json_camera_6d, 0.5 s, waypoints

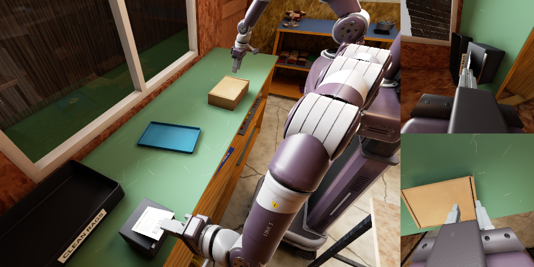R 202 -369 1129, -8 68 73, 50 -60 62, 38. L -85 239 516, -81 2 59, 38 78 50, 0. Base. Camera 648, -4 -73 -68
{"right": {"position": [0.202, -0.369, 1.129], "rotation": [-0.860, -0.421, 0.290, 0.504, -0.604, 0.618], "gripper": 0.038}, "left": {"position": [-0.085, 0.239, 0.516], "rotation": [0.453, -0.623, 0.638, 0.376, 0.782, 0.497], "gripper": 0.000}, "base": [0.000, 0.000, 0.000]}

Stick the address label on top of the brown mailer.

{"right": {"position": [0.202, -0.369, 1.129], "rotation": [-0.860, -0.421, 0.290, 0.504, -0.603, 0.618], "gripper": 0.038}, "left": {"position": [-0.084, 0.175, 0.496], "rotation": [0.478, -0.631, 0.611, 0.381, 0.776, 0.503], "gripper": 0.000}, "base": [0.000, 0.000, 0.000]}
